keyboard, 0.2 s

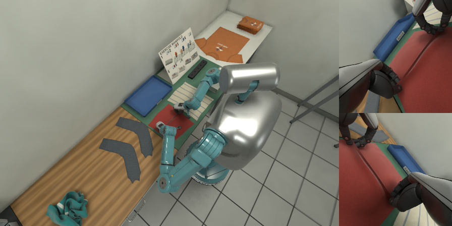R 56 1047 587, 3 100 5, -88 0 47, 0, tips 16 39 123, 21 55 124, 4 54 124. L -73 1047 431, -4 100 -3, 61 0 -79, 1, tips 15 -40 123, 21 -57 124, 4 -56 124. Base. Camera 1064, -1 87 49, 100 1 0

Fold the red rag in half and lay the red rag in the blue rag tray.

R> r5 index 0 -1 -1 L> r5 x1
